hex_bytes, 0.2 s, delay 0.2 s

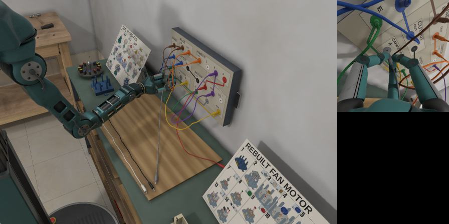R 32 702 1112, 95 -18 25, 14 -48 -86, 5, tips 0 -19 152, 5 3 153, -7 4 154. Base. Camera 1766, 1 63 77, 100 -2 0

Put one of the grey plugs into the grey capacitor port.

7E37FE844800800800FA9800800800800800800800800800800800800
